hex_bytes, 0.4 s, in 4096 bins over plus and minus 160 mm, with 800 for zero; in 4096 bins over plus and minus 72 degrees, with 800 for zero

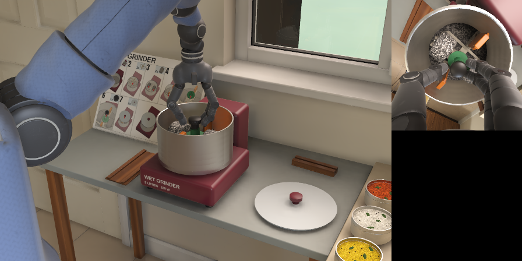R -18 655 1350, 0 100 -1, 99 0 11, 38, tips 0 -31 177, 15 29 178, -15 30 178. Base. Camera 867, -1 46 89, 100 2 0

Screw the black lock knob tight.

7F57FF7FB7FA7FC548E578008437EE8007CA7F08007CA7F0800800800
